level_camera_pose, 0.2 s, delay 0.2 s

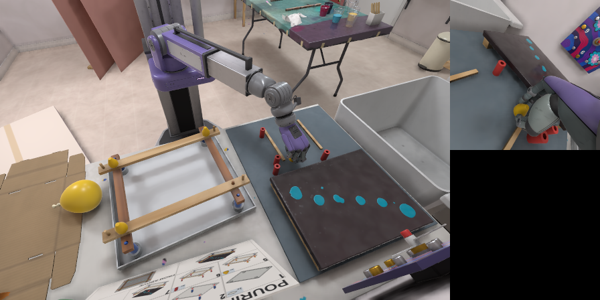R 226 597 469, 0 100 0, 56 0 -83, 20, tips 15 30 122, 25 65 123, 6 65 123, -8 29 71, -17 30 62. Base. Camera 639, -2 76 64, 100 3 0
R557649367500600500556500417020t500500500i500500500m500500500r500500500l500500500 B500500500

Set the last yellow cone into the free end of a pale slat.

R544636360500600500556500417005t503514496i498490498m500494498r500499494l500500495
